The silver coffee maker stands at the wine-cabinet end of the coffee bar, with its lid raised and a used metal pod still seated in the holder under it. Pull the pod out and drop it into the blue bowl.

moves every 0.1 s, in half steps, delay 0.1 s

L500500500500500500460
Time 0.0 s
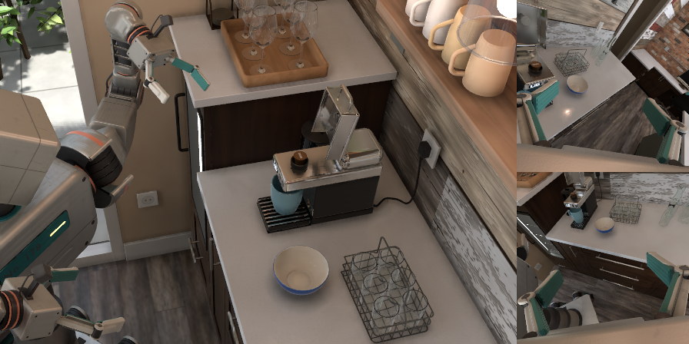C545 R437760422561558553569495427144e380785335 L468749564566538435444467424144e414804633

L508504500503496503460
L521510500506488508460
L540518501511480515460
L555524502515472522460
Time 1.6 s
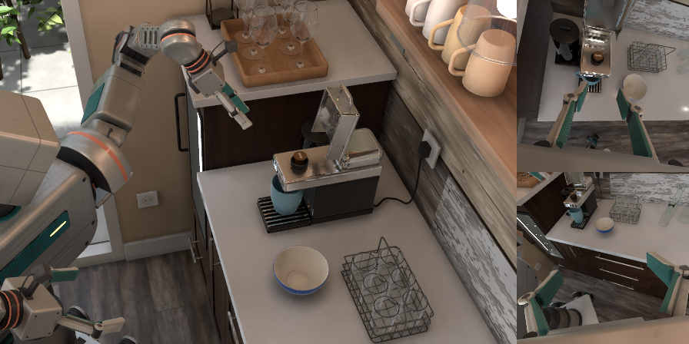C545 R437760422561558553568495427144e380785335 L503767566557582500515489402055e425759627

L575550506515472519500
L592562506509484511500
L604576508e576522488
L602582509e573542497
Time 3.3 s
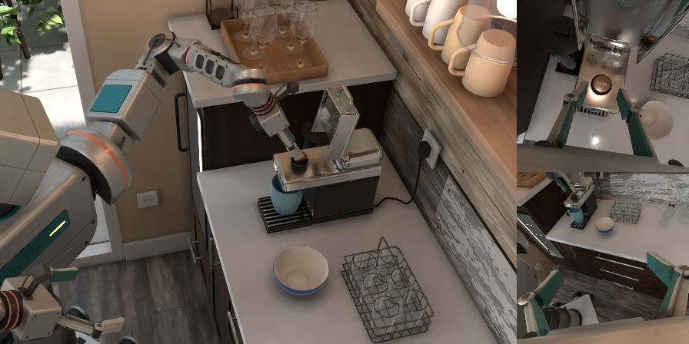C545 R437760422561558554569495427144e380785335 L536795570546588515530500405055e449758619

L524540509
L516530506
L510518504
hold
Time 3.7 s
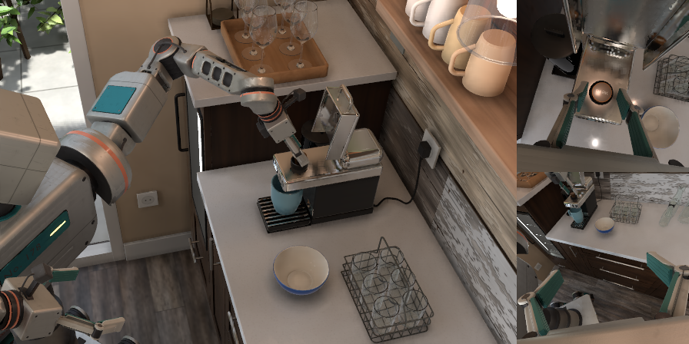C545 R437760422561558554569495427144e380785335 L540802572546588515530500405055e451762619

hold
hold
L500500500500500500480
hold
hold
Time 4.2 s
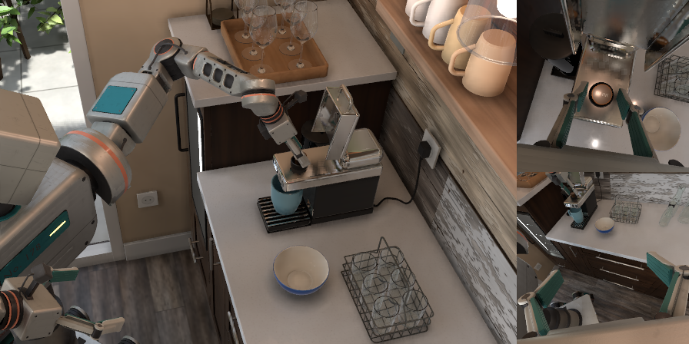C545 R437760422561558554569495427144e380785335 L541803572546588515530500405055e451762620

hold
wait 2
L500492500
L499484499
L500470500
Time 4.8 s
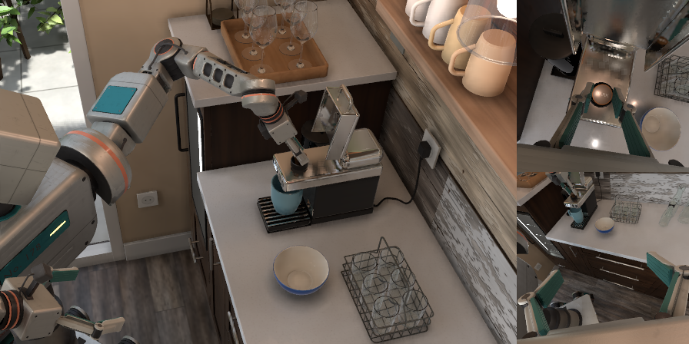C545 R437760422561558554569495427144e380785335 L541803572546588515530500405036e451762619

L500462500e501484493
L500454500e498480493
L499456499e497476492
L500466500
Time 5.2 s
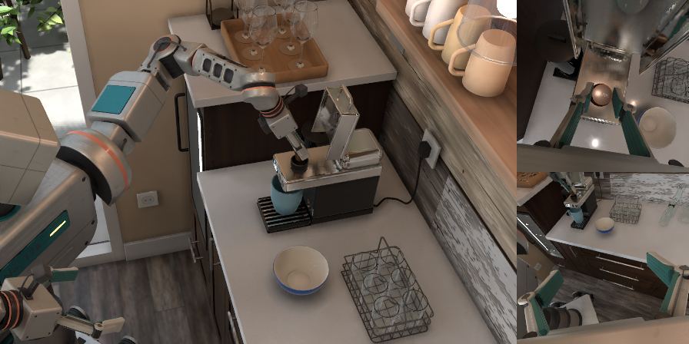C545 R437760422561558553569495427144e380785335 L541797572546588515530500405036e451760618

hold
hold
hold
hold
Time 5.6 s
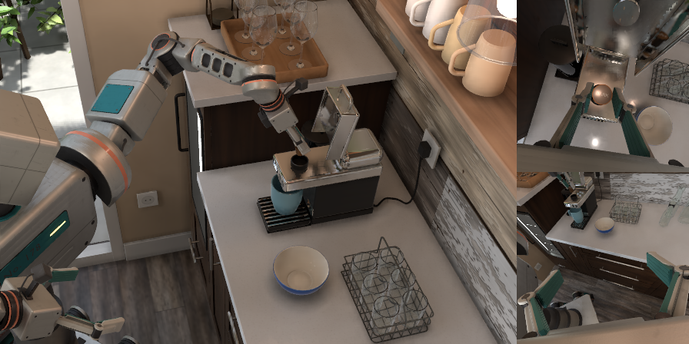C545 R437760422561558554569495427144e380785335 L541793572546588515530500405036e451757617

hold
L500500476500504500500
L501500449500508497500
L502504415500514497500
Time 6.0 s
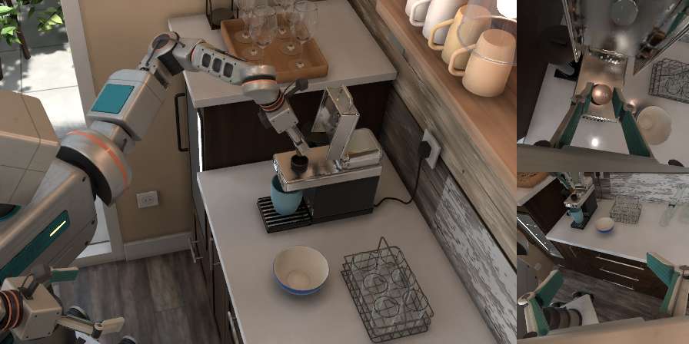C545 R437760422561558553569495427144e380785335 L541793570546588514529500404036e451756617

L501510392500518497500
L500520378500520497500
L501532371500522497500
L501542371500524497500
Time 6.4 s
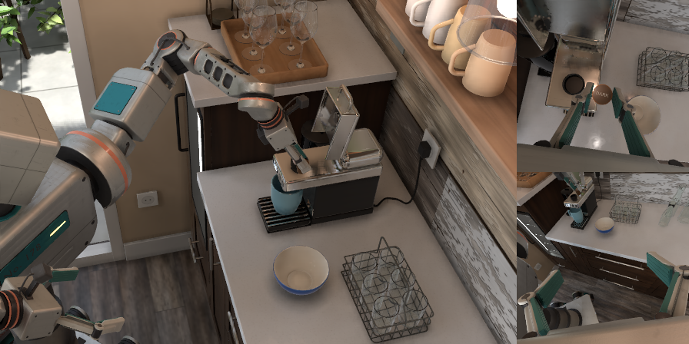C545 R437760422561558553569495427144e380785335 L541795553549587511520501402036e456752612

L501550371499524499500
L501560377497524497500
L500570381497524497500e553498451
L501582390497524497500
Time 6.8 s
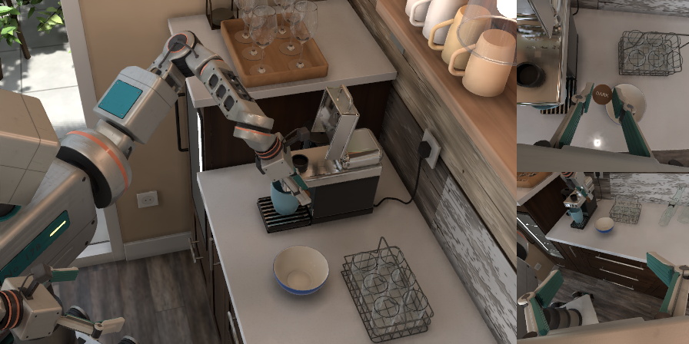C545 R437760422561558553568495427144e380785335 L541803532551586505508501400036e464746602

L501588398497524497500
L500592414497522497500
L500592429497520497500
L499586448499516499500
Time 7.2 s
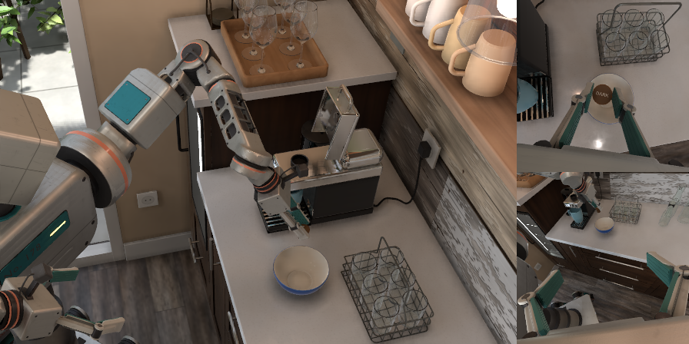C545 R437760422561558553568495427144e380785335 L541818516552586498495501400036e473746594

L501578463499512499500
L500562476
L499546486
L500528492
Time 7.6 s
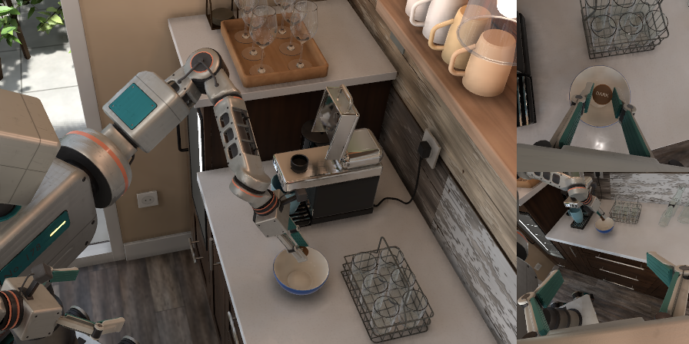C545 R437760422561558553569495427144e380785335 L541830509552585495489501401036e478749588

L500514497
hold
hold
hold
L503520500
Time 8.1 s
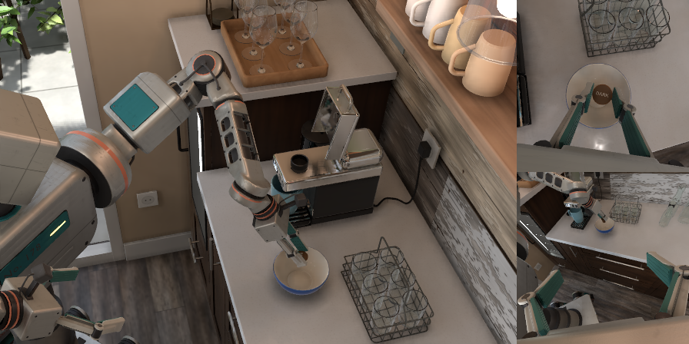C545 R437760422561558554569495427144e380785335 L541833509552585494489500401036e479750587

L504542501
L504564501e520530493
L504570501
L503568500
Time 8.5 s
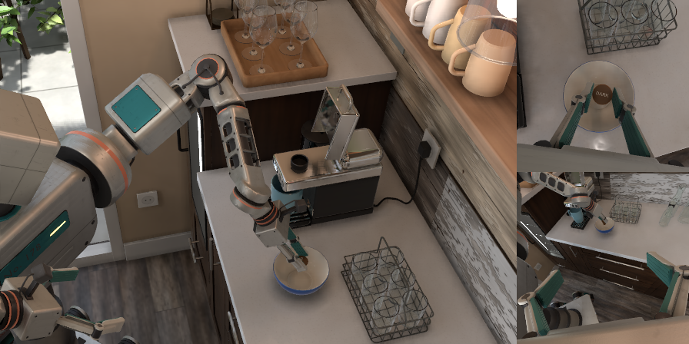C545 R437760422561558553569495427144e380785335 L542840509552585494489500401036e481752587

L503558500
L500546500
L500532500
L500520500
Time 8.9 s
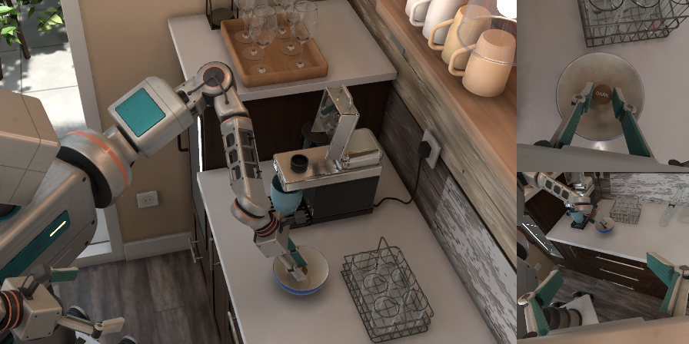C545 R437760422561558553569495427144e380785335 L542849509552585494489500401036e484757585

hold
hold
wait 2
L500500500500500500520
hold
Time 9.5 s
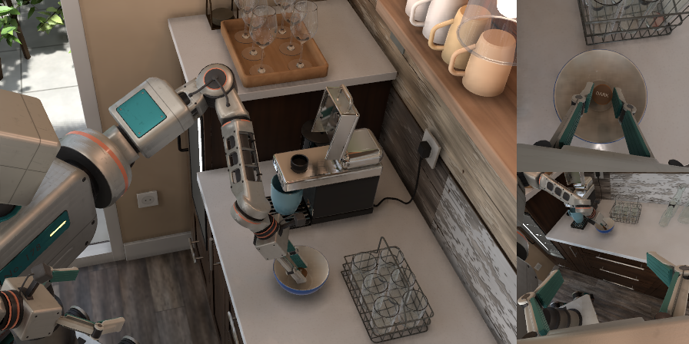C545 R437760422561558554569495427144e380785335 L542851509552585494489500401036e485758584

hold
hold
hold
hold
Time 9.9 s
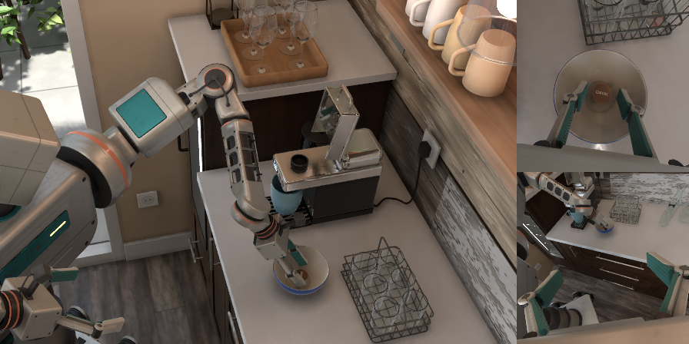C545 R437760422561558554569495427144e380785335 L542851509552585494489500401056e485758584

L500488500
L500468500
L499438501
L496410502
L494392500
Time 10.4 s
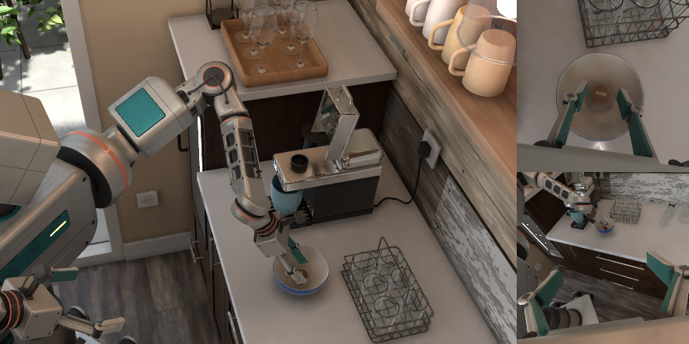C545 R437760422561558554569495427144e380785335 L542847509552585494489500401056e484756585

L492384500
L489390501e470464516
L489402501
L489420501
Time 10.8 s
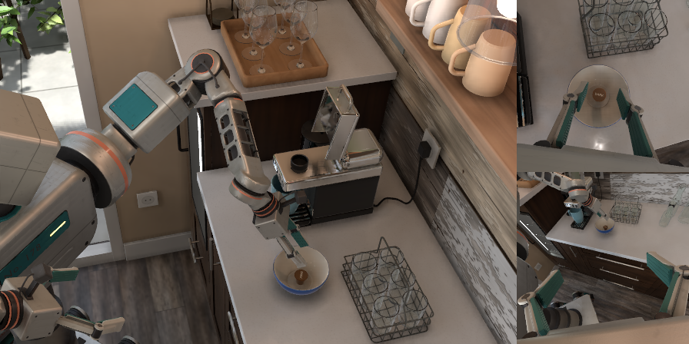C545 R437760422561558554569495427144e380785335 L541829509552585494488500401056e478749589

L490438502
L492458500
hold
hold
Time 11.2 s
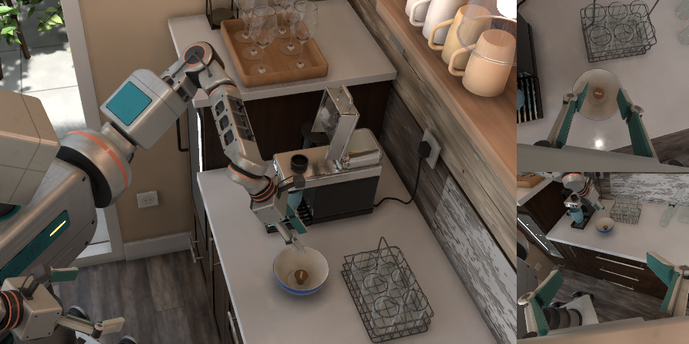C545 R437760422561558554569495427144e380785335 L539817509552585494488500401056e475745590

L500498500
hold
hold
hold
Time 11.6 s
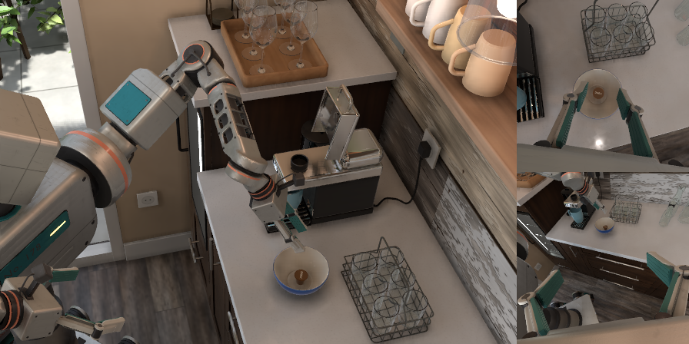C545 R437760422561558554569495427144e380785335 L539816509552585494489500401056e474745590

hold
hold
hold
hold
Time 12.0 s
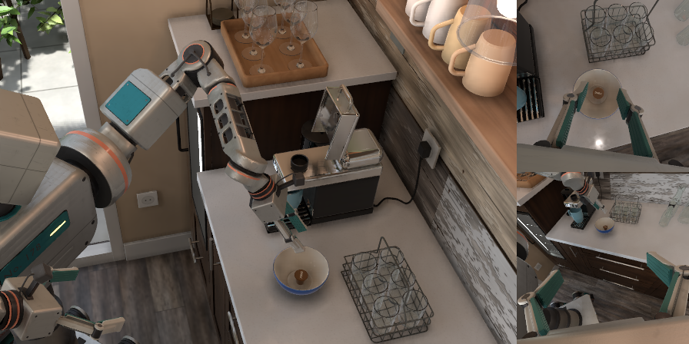C545 R437760422561558554569495427144e380785335 L539816509552585494489500401056e474745590

done
